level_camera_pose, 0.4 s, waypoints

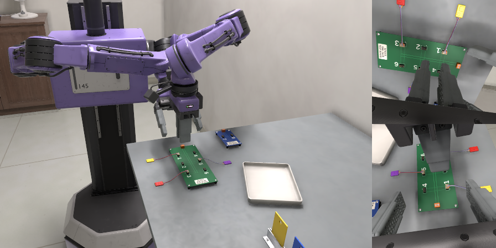R -7 445 794, 26 66 -71, -94 1 -34, 94. L -2 432 734, 0 100 1, -31 -1 95, 17. Camera 519, 1 48 88, 100 -1 0
R498611449526566429406501466094 L500608434500600501469499595017

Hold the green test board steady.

R501612449525563427405500468094 L500608434500600500469500595017
